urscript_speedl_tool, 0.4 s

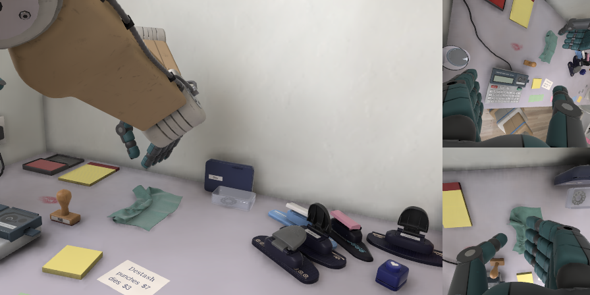R -172 298 895, -1 100 -1, 92 1 -39, 39, tips 0 -34 181, 43 31 184, 14 31 184, -14 31 184, -43 31 184. L -529 156 736, 42 90 4, 91 -42 -2, 156, tips 0 97 180, 43 -93 183, 14 -93 183, -14 -93 183, -43 -93 183. Camera 426, 2 29 96, 100 -7 0

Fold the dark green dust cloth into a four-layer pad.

speedl(in_tool([-0.100, -0.009, 0.047, 0.02, 0.00, -0.14]), a=5) # right
rq_move(203) # right
set_thumb([0.000, 0.008, 0.000]) # right
set_index([0.000, -0.010, 0.000]) # right
set_middle([0.000, -0.009, 0.000]) # right
set_ring([0.000, -0.008, 0.000]) # right
set_little([0.000, -0.010, 0.000]) # right
speedl(in_tool([-0.001, 0.000, -0.001, 0.00, 0.00, 0.00]), a=5) # left
rq_move(0) # left
set_thumb([0.000, 0.000, 0.000]) # left
set_index([0.000, 0.000, 0.000]) # left
set_middle([0.000, 0.000, 0.000]) # left
set_ring([0.000, 0.000, 0.000]) # left
set_little([0.000, 0.000, 0.000]) # left
